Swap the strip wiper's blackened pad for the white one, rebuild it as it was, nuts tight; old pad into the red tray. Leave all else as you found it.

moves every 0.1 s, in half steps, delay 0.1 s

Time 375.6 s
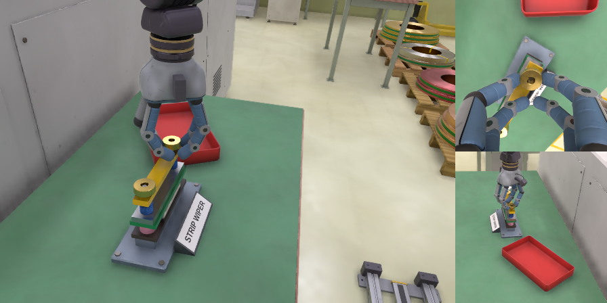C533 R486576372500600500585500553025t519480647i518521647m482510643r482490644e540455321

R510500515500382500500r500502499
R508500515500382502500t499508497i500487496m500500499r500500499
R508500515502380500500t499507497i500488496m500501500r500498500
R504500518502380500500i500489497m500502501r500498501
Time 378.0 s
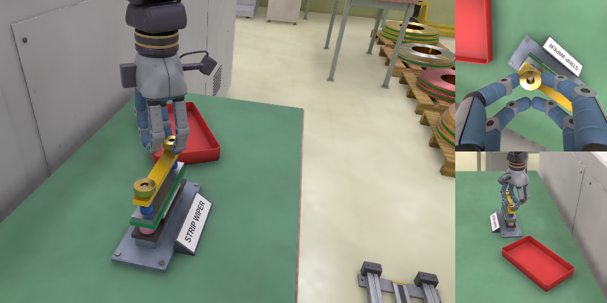C533 R479576373500600500555500417024t519479646i518519646m482507642r482493642e536457322

Ri500485494
Ri500485495m500499500r500501500
hold
R500500500500502500500t500505498i500492498r500501500
R500500500500508500500t501500500i500499500m500500499r500500499
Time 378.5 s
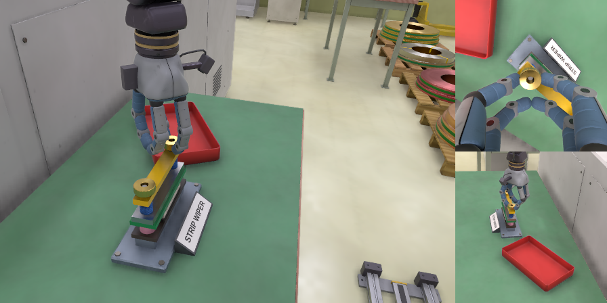C533 R480576373500600500557500418024t519479646i518520646m482507642r482493642e536457322

R498500502500520500500t500499500i500501500
R497500506500534500500m500501500r500499500
R497500508500558500500t499500499i500501499m500502500r500499500
R497500512500584500500t500499500i500501500r500498501
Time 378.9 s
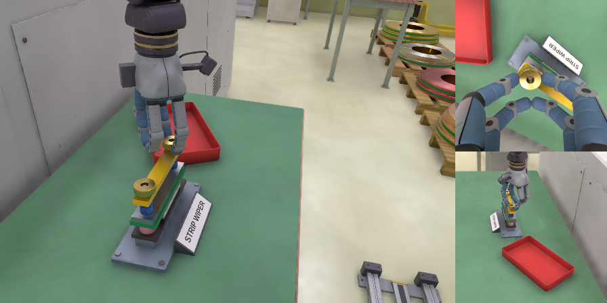C533 R479576374500600500536500407028t519477647i518522647m482508642r482492642e536457323

R500500514498600500500t500495500i500504500m500506501r500494501
R500500516498606500500t500492500i500507500m500514503r500485503
R504500516500608500500t500494500i500506500m500516504r500484504
R506502515500608500500t500498500m500513503r500487503
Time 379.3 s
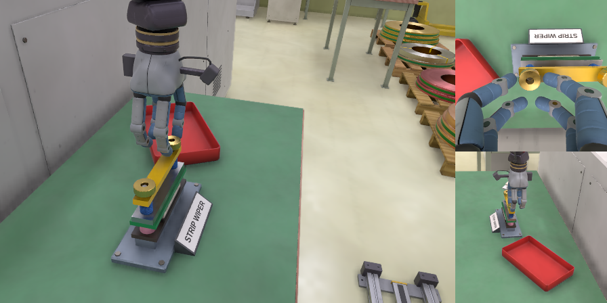C533 R479576377500600500465500406040t519470647i518527646m482519644r482481644e535458324

R510500515498608500500t500501500m500508502r500492502
R512500513498608500500t500502500
R515500508500608498500m500503501r500497501
R515500506500608498500
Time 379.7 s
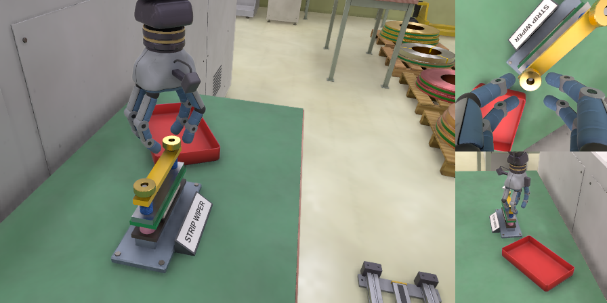C533 R481576380500600500410500456040t519472647i518528646m482527646r482473646e536458326

R517500504498608500500
R516500500498608500500
R516500496500608500500
R513500494500608500500
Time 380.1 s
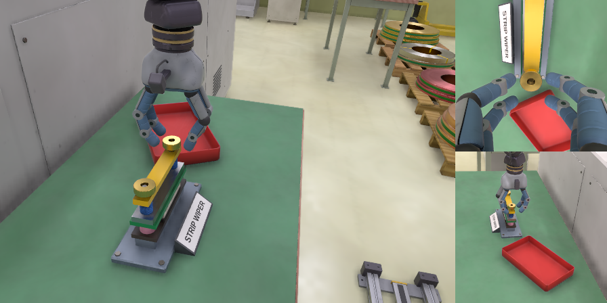C533 R485576380500600500405500530040t519472647i518528646m482528647r482472647e538457325

R515500492500608500500
R513500490498608500500
R509500487498608500500
R506502485498608500500
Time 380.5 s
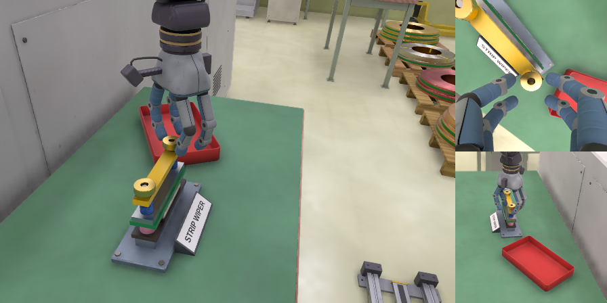C533 R487576378500600500451500587040t519472647i518528646m482528647r482472647e540456324

R505502487500586498500
R503500494500546500500
R500500498500514500500
R500498500
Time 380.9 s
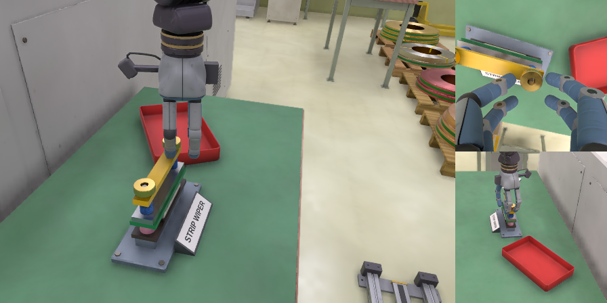C533 R488576376500600500489500599040t519472647i518528646m482528647r482472647e540455323

hold
Rt500503500i500497500m500496500r500504500
Rt500505500i500493500m500495500r500505500
Rt500505500i500494500m500495500r500505500
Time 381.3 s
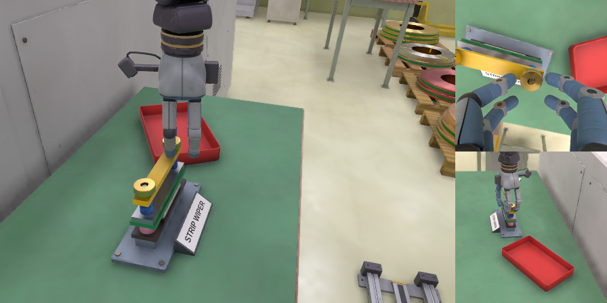C533 R488576376500600500488500599035t519475647i518526646m482525647r482475647e540455323

Rt500505500i500495500m500495500r500506500
Rt500505500i500495500m500495500r500505500
Rt500501500i500499500m500499500r500502500
Rt500503499i500493498m500494498r500506498
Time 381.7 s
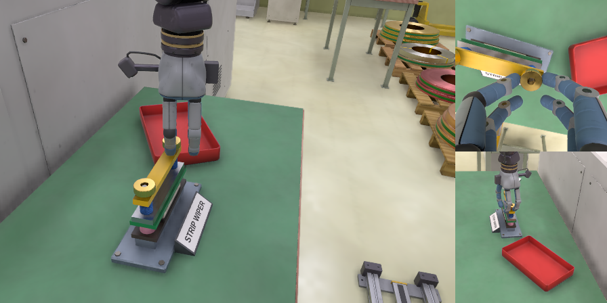C533 R488576376500600500488500599027t519479647i518522647m482520647r482480647e540455323

Rt500507497i500487496m500489496r500511496
Rt500511496i500483494m500485494r500515494
Rm500489496r500511495
R500500500500494500500t500512496i500482494m500492497r500508497
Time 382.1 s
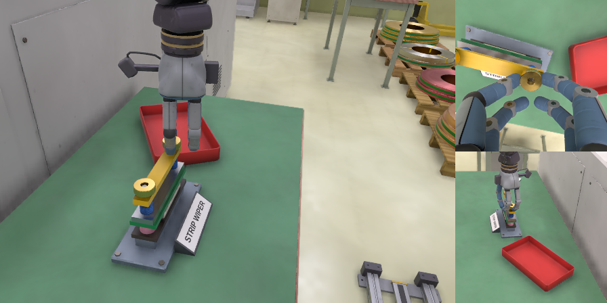C533 R488576376500600500488500599024t519480646i518520646m482508642r482493642e540455323

R500500502500486500500m500496499
R498500504500468500500
R497500506500450500500
R495500511500428500500
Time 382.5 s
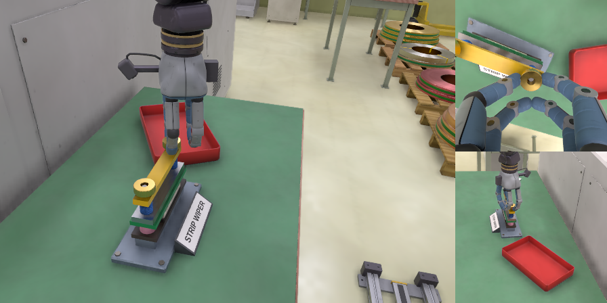C533 R487576377500600500469500595024t519481646i518521647m482507642r482494642e540456323

R493500513500406500500t499511497i500483494m500498500r500502500
R493500513502392500500t499510497m500499500r500501500
R491500511502388500500t498509497i500485495
R485500508502388500500t499508497i500487495m500501500r500499500
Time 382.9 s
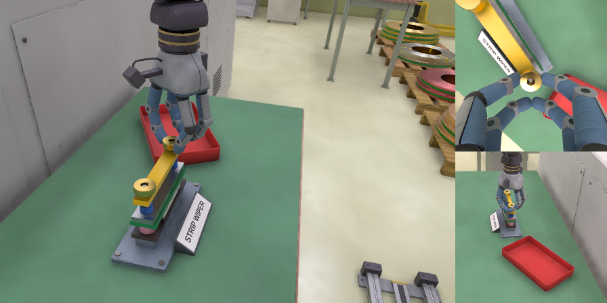C533 R485576379500600500415500553023t519481646i518520646m482507642r482493642e538457325

R485500508500388500500t499506498i501489497m500503501r500497501
R484500504500388500500t499506498i501491497m500504501r500496501
R484500500500388502500
R484498498502388502500t499507498i501490497m500501501r500499501
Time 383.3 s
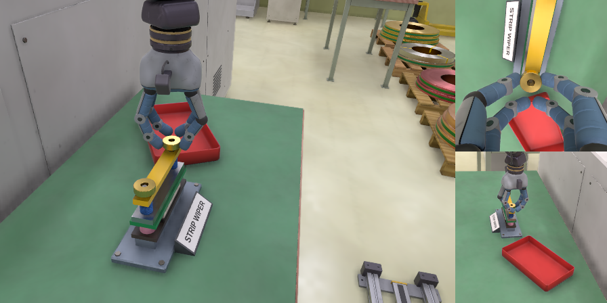C533 R483576380500600500401500488024t519480647i518520646m482510643r482491643e537458326

R485500492502390500500t499508497i501488496m500499500r500501500
R485500492502390500500t499510496i501485495m500496498r500504498
R486500487500388500500t500511496i501485495m500495498r500505498
R490498485500388500500t500510497i501485495
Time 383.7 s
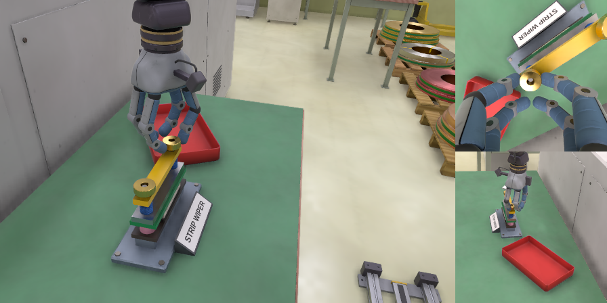C533 R480576379500600500437500422024t519480646i518520646m482509643r482492643e536458325

R490498485502388502500i501486495
R496500482502388502500
R502500482500388500500i501487496m500500501r500500501
R500500484500400500500t499510497i501489497m500501501r500499501
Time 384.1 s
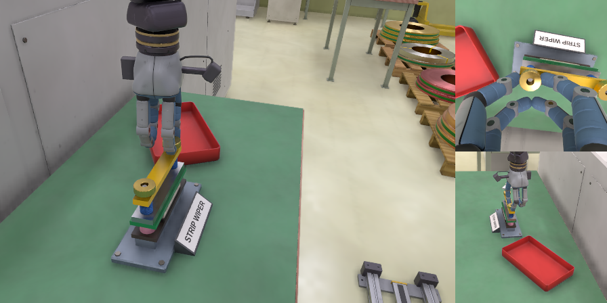C533 R479576375500600500520500402024t519479647i518519646m482507643r482493643e535457323

R505500487500418500500t499509497i501490497m500502501r500498501
R505500491500446500500t499508497i501491497m500503500r500497500
R502500496500474500500t499507498i501493498m500504501r500496501
Rt499506498i501494498m500504501r500496501
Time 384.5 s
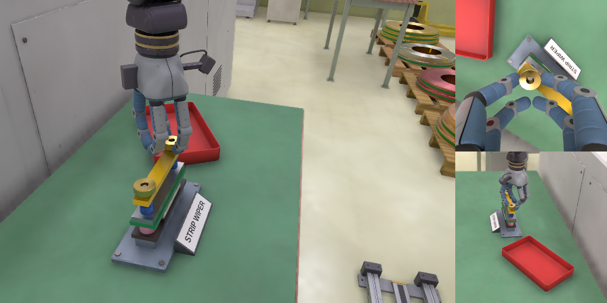C533 R480576373500600500558500418025t519479647i518520646m482510643r482490643e536457322

R500500500t499509497i501491497m500500501r500500501
Rt499511497i501488496m500496499r500504499
R500500500500504500500t500505498i501494498m500498499r500502499
R500500500500508500500t501500500i500500501m500501500r500499500
R498500502500520500500t500499500i500501500
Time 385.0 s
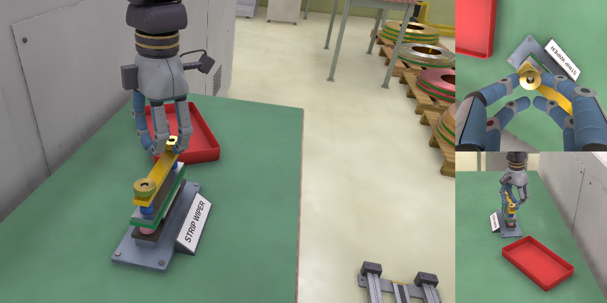C533 R480576373500600500556500417025t519479647i518520646m482509643r482491643e536457322

R496500504500534500500t500499500i500501500m500503501r500497501
R497500508500560500500i500501499m500503500r500497500
R498500514500588500500t500499500i500501500m500503500r500497500
R500500518498608500500t500495500i500505500m500506501r500494501
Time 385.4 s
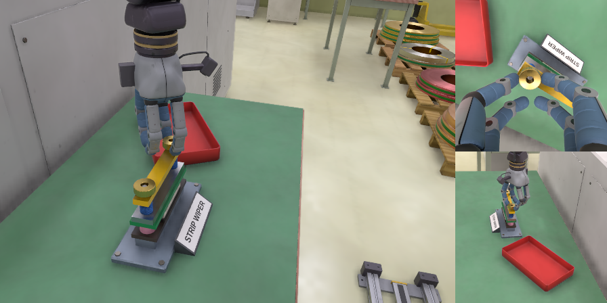C533 R479576374500600500528500404029t519477647i518521647m482513644r482488644e535457323

R500500518498614500500t500493500i500507500m500512502r500487502
R504500516498616500500t500495500i500506500m500512502r500487502
R508502515500616500500t500499500m500510502
R512500515500616500500m500506501r500494501
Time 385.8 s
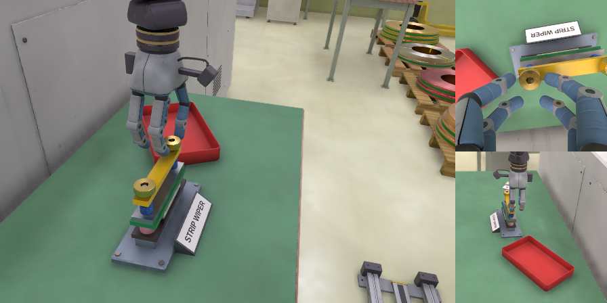C533 R479576378500600500451500413041t519471647i518527647m482523646r482476646e536458325

R514500513498616500500
R515500508498616500500
R517500504498616498500
R518500500498616498500
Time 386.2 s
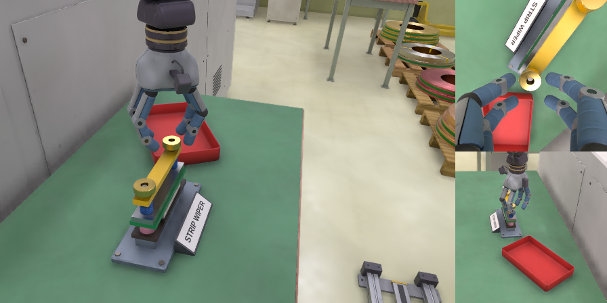C533 R482576380500600500403500476040t519472647i518528647m482527647r482473646e537458326

R518500498500616500500
R516500496500616500500
R515500492500616500500
R513502488498616500500
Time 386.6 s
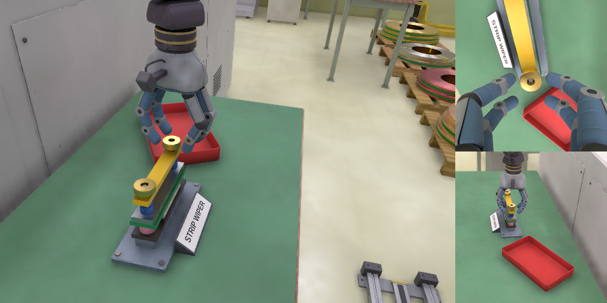C533 R486576380500600500416500554040t519472647i518528647m482528647r482473646e539457325

R510500485498616500500
R508500485498616500500
R504500483500616498500
R500500482500616498500
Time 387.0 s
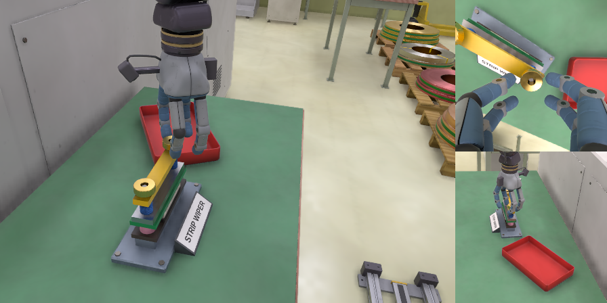C533 R488576377500600500472500596040t519472647i518528647m482528647r482473646e540455323

R496500482498616500500
R494500485498616500500
R490502485498616500500
R488500487500614500500
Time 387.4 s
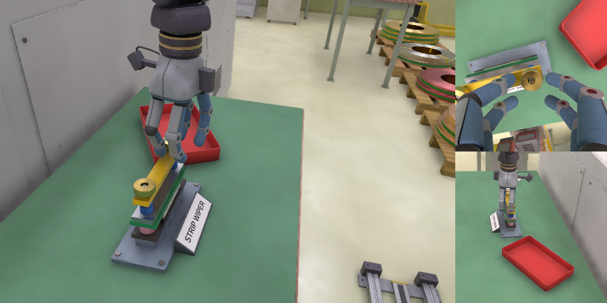C533 R487576373500600500559500581040t519472647i518528647m482528647r482473646e540455321

R485498490500616500500
R483500494500616500500
R481502496498616500500
R482500500498616500500
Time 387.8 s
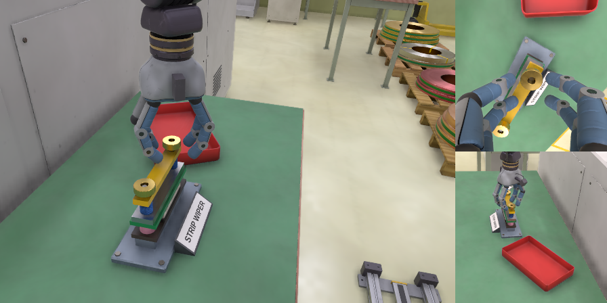C533 R484576371500600500599500514040t519472647i518528647m482528647r482473646e538455321

R482500504498616498500
R489500505500592498500
R494502503500548500500
R498500500
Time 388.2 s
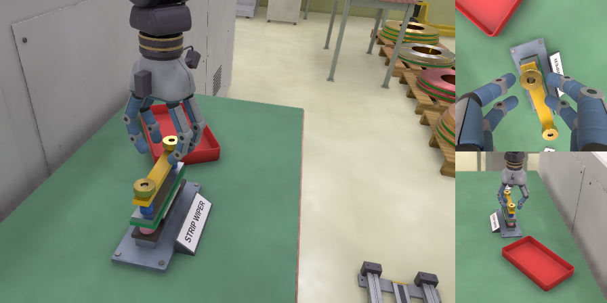C533 R481576372500600500584500446040t519472647i518528647m482528647r482473646e537456322

R500500500
R500500500500500500500
hold
hold
Rt500505499i500496500m500497500r500503500
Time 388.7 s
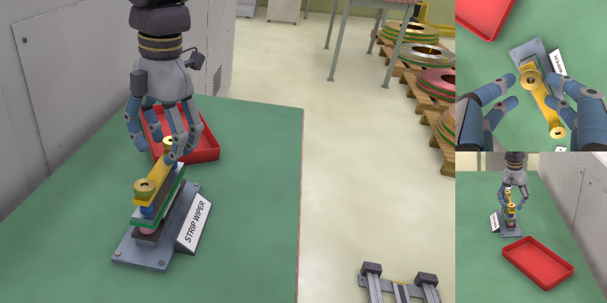C533 R481576372500600500583500445040t519472647i518528647m482528647r482473646e537456322

Rt500506499i500495500m500495500r500505500
Rt500506500i500495500
Rt500505500i500495500m500495500r500505500
Rt500505500i500495500m500495500r500505500
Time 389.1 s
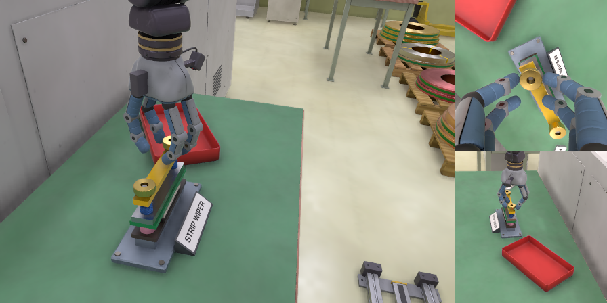C533 R481576372500600500583500445029t519478647i518523647m482523647r482477646e537456322

Rt500501500i500495500m500495500r500505500
Rt500504498i500494498m500495498r500505498
Rt500509496i500488495m500490496r500509496
Rt500513495i500484493m500487494r500513494
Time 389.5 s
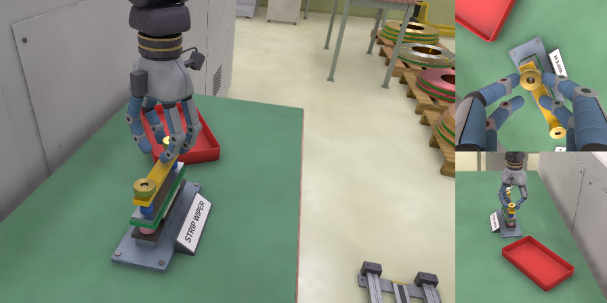C533 R481576372500600500583500445026t519479647i518521647m482518646r482482646e537456322

Rt500512496i500484494m500489496r500511496
R502498500500494500500t500512496
R502498500500486500500i500484495
R504498498500470500500
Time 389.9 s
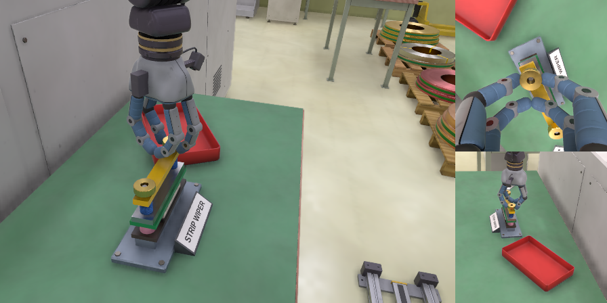C533 R481577372500600500586500449024t519480646i518520646m482507641r482493641e537456322

R508498497500450500500
R512498497502426500500
R516500498502402500500
R516500500502388500500
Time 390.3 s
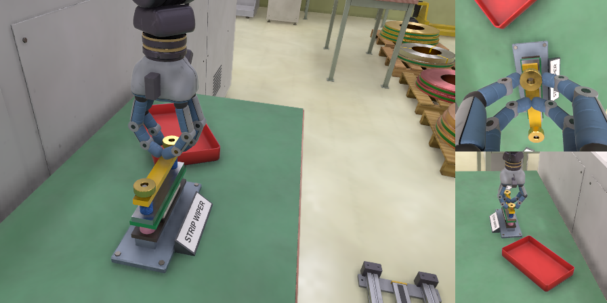C533 R483576372500600500600500494024t520480646i518520646m482507642r482493641e538455321

R518500502500382500500
R517498506500382500500t499510497i500486495m500501501r500499501
R513498511500380500500t499511496i500484494m500499500r500501500
R512500513502380500500t499510497i500486495m500500501r500499501
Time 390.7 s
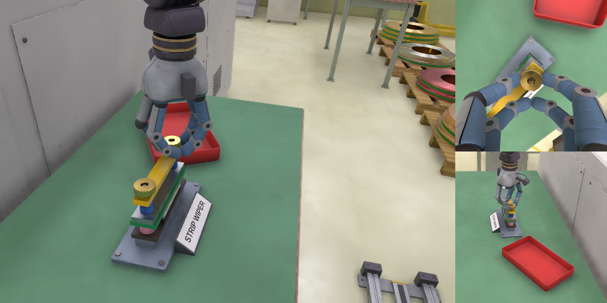C533 R486576373500600500572500569024t519481646i518521647m482508642r482492642e540455321

R508500515502380502500
R508500515500382500500i501485495m500499500r500501500
R502500518500382500500t499509497i501486495m500500499r500500499
R498500518500380500500t499508497i501487496m500502500r500499500
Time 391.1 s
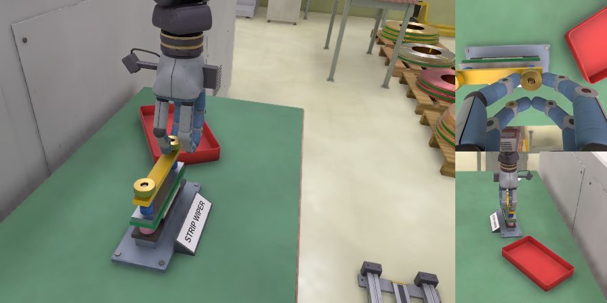C533 R487576376500600500499500600024t519481646i518520646m482507642r482492642e540455323

R498500516502380500500t499507498i501489497m500503501r500497501
R492500515502380500500i501489496m500503501
R489500513502380500500t499509497i501487496m500499500r500500501
R487500512500382500500i501487496r500501500
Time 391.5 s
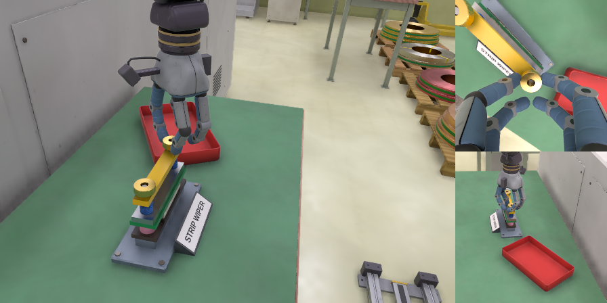C533 R486576379500600500425500566024t519480647i518521646m482510643r482490643e539457325

R485500508500382500500i501487496
R485500508502380500500i501488496m500501500
R482500502502380500500t499507498i501491497m500504501r500497501
R482500500502380502500i501491497m500503501
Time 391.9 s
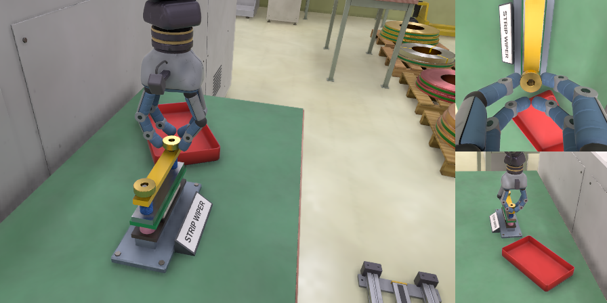C533 R483576380500600500400500500024t519480647i518520646m482509643r482491643e537458326

R481500496500382502500i501491497
R485500490500382500500t499506498i501493498m500503501r500497501
R484500488502380500500t500508497i501491497m500501500r500500499
R488498483502380500500t500507498i501492498r500499500
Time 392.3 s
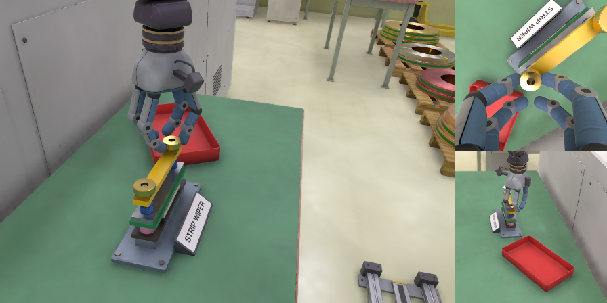C533 R480576378500600500440500420025t519479647i518520646m482512644r482488644e535458325

R490498483502382502500i501492498
R496500482500382500500t499509497i501490497m500498500r500502500
R502500482500382500500t499511496i501488496m500496499r500504499
R502500484500394500500t499512496i501486495m500495498r500506498
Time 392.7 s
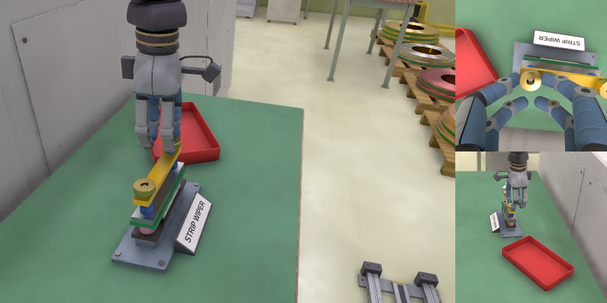C533 R479576375500600500519500402024t519480647i518520646m482511643r482489644e535458323

R504500485500416500500t500508497i501492497m500501500r500499500
R501500490500444500500t499508497i501491497
R499500494500472500500i501491497m500503501r500497501
Rt499510497i501489497m500499500r500501500
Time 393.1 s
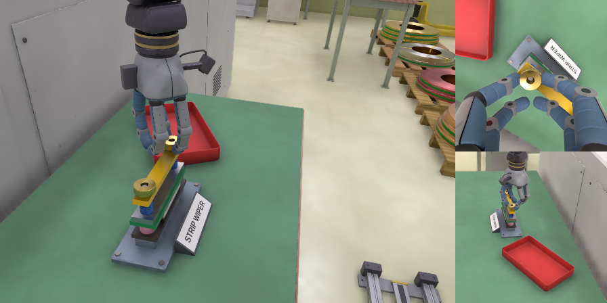C533 R480576373500600500557500418024t519479647i518520646m482511643r482489643e536457322

Rt499513496i501485495m500495498r500505498
Ri501485495m500494498r500506498
R500500500500504500500t500506498i501492498m500498499r500502499
R500500500500510500500t500499500i500500501m500503501r500497501
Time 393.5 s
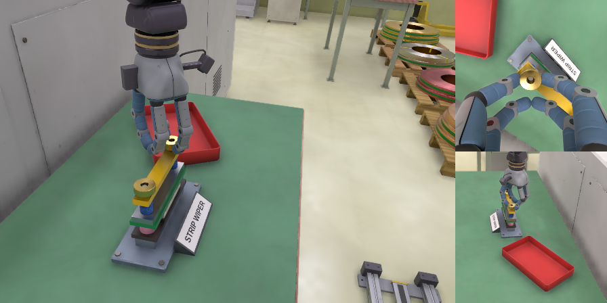C533 R480576373500600500557500418024t518480647i518520646m482507642r482493642e536457322

R498500502500520500500i500501500m500504501r500496501
R496500504500534500500t500499500m500504501r500496501
R497500508500560500500i500501500m500504501r500496501
R497500512500588500500t500499500i500501500
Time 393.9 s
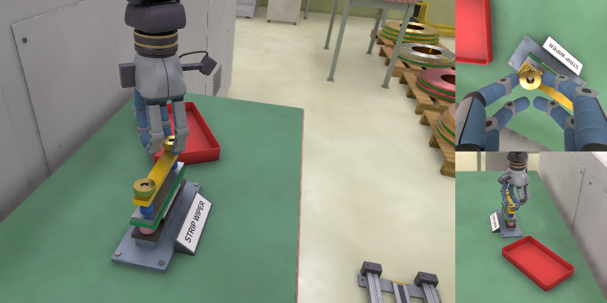C533 R479576374500600500536500407028t519477647i518522647m482511643r482489643e535457323

R500500516498608500500t500495500i500505500m500506501r500493501
R500500518498616500500t500493499i500507500m500512502r500488502
R504500518500618500500i500505500m500513503r500487503
R508502515500616500500t500498499m500511502r500490502
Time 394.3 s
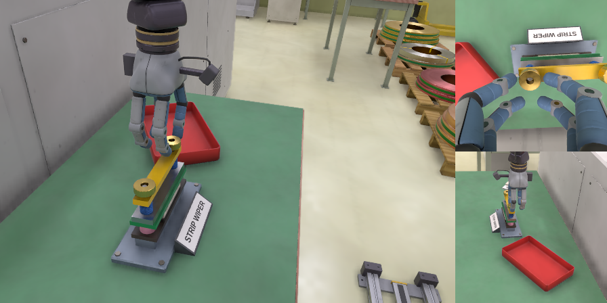C533 R479576378500600500459500409040t519471646i518527647m482521645r482479645e535458325

R512500515500616500500t500501500i500501500r500494501
R514500513498618500500m500503501
R515500508498618500500
R517500504498616500500
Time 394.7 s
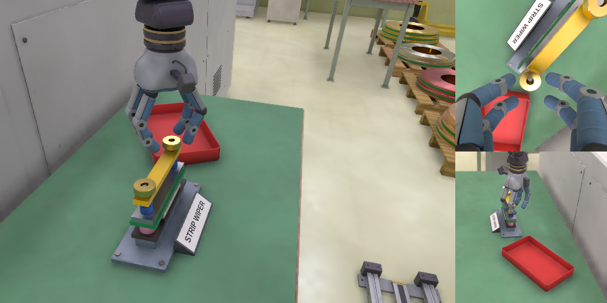C533 R482576380500600500405500467040t519472646i518528647m482527647r482473646e536458326

R518500500500616498500m500501500
R518500498500616498500r500499500
R517500494500616500500
R515500492498618500500
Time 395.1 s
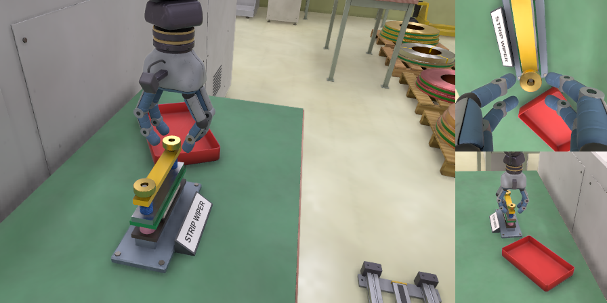C533 R485576380500600500411500546040t519472646i518528647m482528647r482472646e538457325

R513500488498618500500
R509500487500616500500
R507500487500592500500
R503502494500548500500
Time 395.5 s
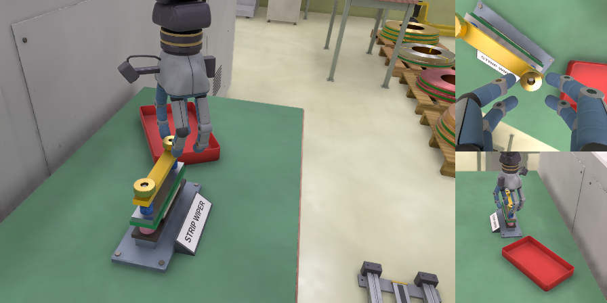C533 R487576377500600500468500595040t519472646i518528647m482528647r482472646e540456323

R502500498500514500500
hold
hold
Rt500503500i500496500m500496500r500503500
Rt500507500i500495500m500493500r500506500
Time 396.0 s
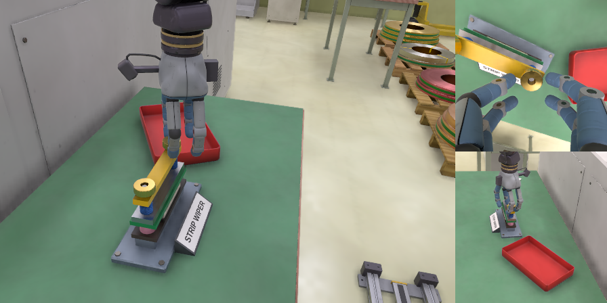C533 R488576377500600500474500597039t519473646i518528647m482528647r482472646e540455323

Rt500505500i500495500m500495500r500509500
Rt500505500i500495500m500495500r500504500
Rt500504500i500495500m500495500r500504500
Rt500501500i500498500m500499500r500501500
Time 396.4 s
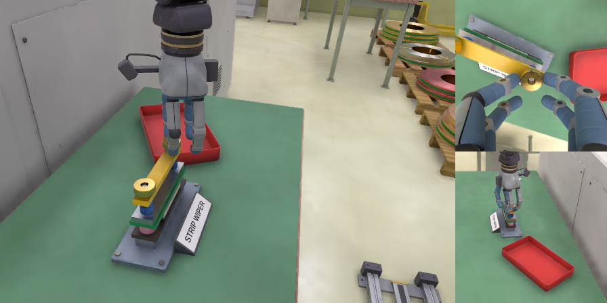C533 R488576377500600500474500597028t519479646i518523647m482521647r482479646e540455323

Rt500503499i500493498m500494498r500506499
Rt500507497i500487495m500489496r500512496
Rt500511496i500483493m500485494r500515494
R500500500m500489496
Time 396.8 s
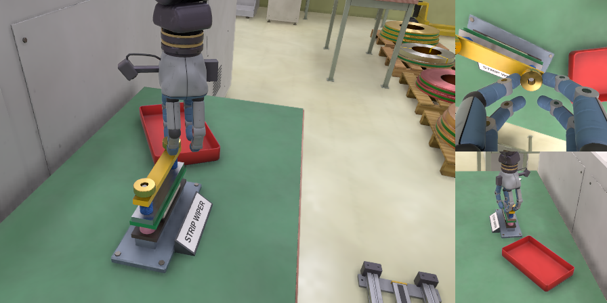C533 R488576377500600500474500597025t519480646i518521646m482511643r482489643e540455323

R500500500500496500500t500511496i500482494m500492497r500508497
R500500502500486500500m500497499
R498498504500468500500r500503500
R497498506500448500500
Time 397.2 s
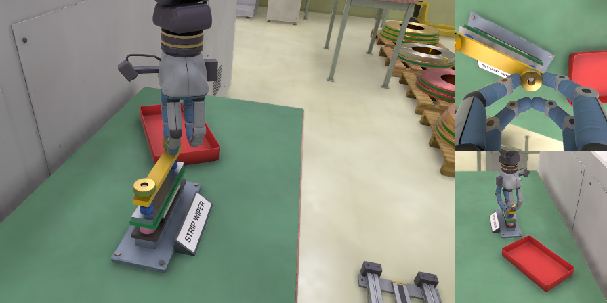C533 R487576377500600500464500593024t519481646i518521646m482507642r482494642e540456323

R495500509500428500500
R491500511500410500500
R489500511500398500500
R487500510500394500500
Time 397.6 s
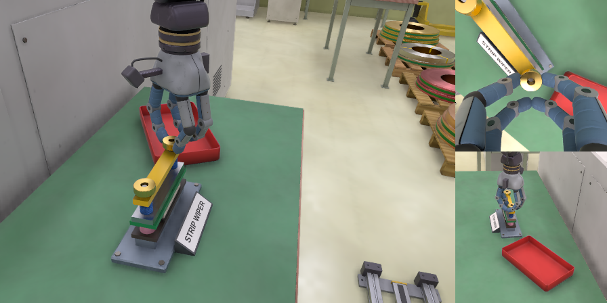C533 R486576379500600500419500558023t519481646i518520646m482507642r482494642e538457325

R487498508502394502500
R485498506502394502500
R484500502502394500500
R484500502502392500500i501485495
